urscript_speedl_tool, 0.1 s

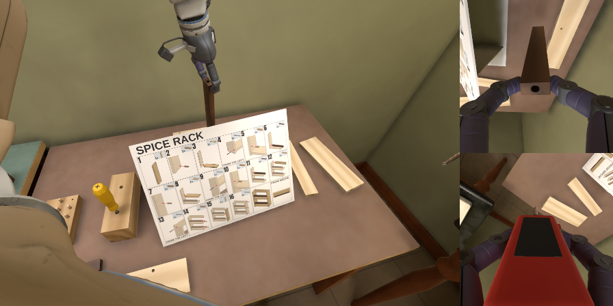R 349 174 213, 12 97 22, -80 -3 60, 34, tips 0 -26 145, 0 25 146. L -54 304 512, 10 97 24, -54 -15 83, 22, tips 0 19 145, 0 -20 146. Base. Camera 642, 0 74 67, 100 0 0

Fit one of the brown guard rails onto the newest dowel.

speedl(in_tool([-0.011, -0.005, 0.008, 0.00, 0.00, 0.00]), a=5) # right
rq_move(216) # right
set_thumb([0.000, 0.000, 0.000]) # right
set_index([0.000, 0.000, 0.000]) # right
speedl(in_tool([-0.011, 0.001, 0.006, 0.00, 0.00, 0.00]), a=5) # left
rq_move(239) # left
set_thumb([0.000, 0.000, 0.000]) # left
set_index([0.000, 0.000, 0.000]) # left
set_base([-0.022, 0.000, 0.07])
